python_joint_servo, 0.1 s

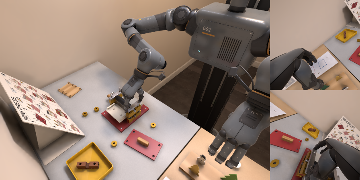R joints 41 69 -57 135 33 -82 81, 511 -165 111, -1 -2 -100, 99 -11 -1, 53, tips 17 0 123, 28 95 125, 6 45 64, -14 43 57. L joints 78 92 -64 114 -99 65 -134, 536 217 256, 0 -1 -100, -100 0 0, 58, tips 17 -9 124, 27 -84 125, 6 -84 125, -16 -84 121. Torso joints 672. Base. Camera 848 213 666, -50 -53 -68, -71 71 -3
right.servo_j([0.712, 1.201, -0.991, 2.350, 0.572, -1.426, 1.421])
right.gripper.move(0.053)
right.move_thumb(0.017, 0.000, 0.123)
right.move_index(0.028, 0.095, 0.125)
right.move_middle(0.006, 0.045, 0.064)
right.move_ring(-0.014, 0.043, 0.057)
left.servo_j([1.354, 1.606, -1.121, 1.998, -1.735, 1.139, -2.331])
left.gripper.move(0.058)
left.move_thumb(0.017, -0.009, 0.124)
left.move_index(0.027, -0.084, 0.125)
left.move_middle(0.006, -0.084, 0.125)
left.move_ring(-0.016, -0.084, 0.121)
torso.move(0.672)
base.move(0.000, 0.000, 0.000)

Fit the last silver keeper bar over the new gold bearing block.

right.servo_j([0.706, 1.211, -0.985, 2.358, 0.575, -1.422, 1.420])
right.gripper.move(0.038)
right.move_thumb(0.020, 0.012, 0.124)
right.move_index(0.027, 0.082, 0.126)
right.move_ring(-0.013, 0.043, 0.057)
left.servo_j([1.354, 1.607, -1.120, 2.000, -1.735, 1.139, -2.330])
left.move_thumb(0.017, -0.009, 0.123)
left.move_middle(0.006, -0.083, 0.125)
